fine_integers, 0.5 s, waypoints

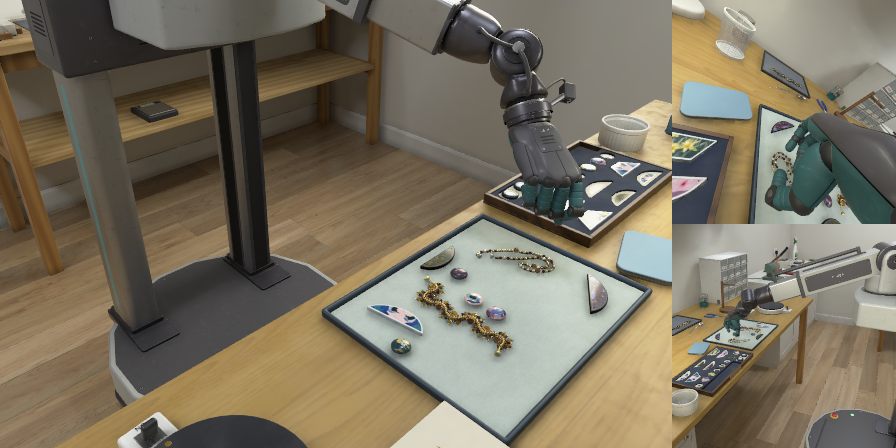R 679 137 808, 3 -1 -100, 90 -44 3, 13, tips 17 26 104, 17 70 106, 7 36 86, -9 32 78, -18 33 70. Base. Camera 989 -553 1234, -63 57 -53, 67 74 0
67856,13735,80773,26444,16565,353,1270,1717,2561,10407,1737,7032,10566,659,3630,8638,-865,3158,7830,-1790,3251,6983,0,0,0

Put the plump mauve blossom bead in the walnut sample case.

71961,-2743,79525,28359,12833,318,1194,1797,2610,10408,1762,7061,10544,660,3637,8694,-864,3140,7767,-1761,3289,7039,3,4,-1
